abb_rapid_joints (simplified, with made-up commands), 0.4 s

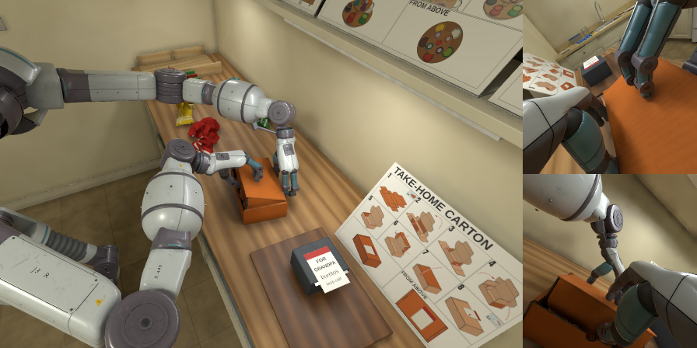R joints 93 37 -84 124 10 -86 84, 710 -12 974, 41 0 -91, 91 2 41, 47, tips 22 24 153, 30 91 155, 6 92 154. L joints 98 23 -75 64 103 -67 -50, 842 -1 911, -7 -1 -100, -10 99 0, 76, tips 21 -9 154, 30 -106 155, 6 -106 154. Torso joints 461. Base. Camera 594 -669 1659, 18 69 -70, 97 -23 2
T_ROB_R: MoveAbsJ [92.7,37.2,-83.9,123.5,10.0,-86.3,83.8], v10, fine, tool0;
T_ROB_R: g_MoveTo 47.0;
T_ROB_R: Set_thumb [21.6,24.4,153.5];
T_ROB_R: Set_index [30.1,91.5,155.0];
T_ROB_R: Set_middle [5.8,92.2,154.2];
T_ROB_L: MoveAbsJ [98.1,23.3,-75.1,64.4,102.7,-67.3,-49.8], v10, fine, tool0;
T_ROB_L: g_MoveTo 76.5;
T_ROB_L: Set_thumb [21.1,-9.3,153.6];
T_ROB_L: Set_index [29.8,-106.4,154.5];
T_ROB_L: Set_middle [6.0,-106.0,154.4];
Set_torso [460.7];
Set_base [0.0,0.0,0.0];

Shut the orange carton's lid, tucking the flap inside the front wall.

T_ROB_R: MoveAbsJ [92.9,37.2,-82.9,123.2,13.8,-86.5,82.8], v10, fine, tool0;
T_ROB_R: g_MoveTo 45.4;
T_ROB_R: Set_thumb [22.2,26.3,152.2];
T_ROB_R: Set_index [29.1,93.4,154.0];
T_ROB_R: Set_middle [5.8,91.9,155.3];
T_ROB_L: MoveAbsJ [97.9,23.3,-75.2,64.3,102.6,-67.2,-49.9], v10, fine, tool0;
T_ROB_L: g_MoveTo 76.2;
T_ROB_L: Set_thumb [22.3,-9.7,153.7];
T_ROB_L: Set_middle [6.0,-105.5,154.4];
Set_torso [462.2];
Set_base [0.0,-0.1,0.0];
